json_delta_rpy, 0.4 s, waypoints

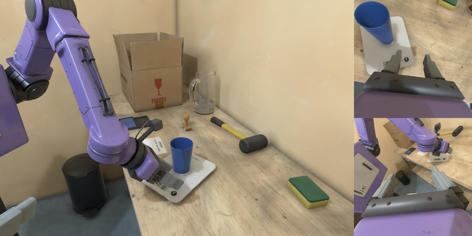R 453 -85 269, -24 92 -30, 95 17 -24, 94. L 579 228 101, 45 53 -72, 76 -65 0, 58. Camera 779 -192 501, -36 82 -44, 92 40 -1

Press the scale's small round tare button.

{"right": {"position": {"x": 0.6, "y": 0.2, "z": -0.6}}, "left": {"position": {"x": 4.9, "y": -40.1, "z": 67.6}, "rotation": {"roll": 0.3, "pitch": 0.2, "yaw": -0.1}, "grip": 1.00}}
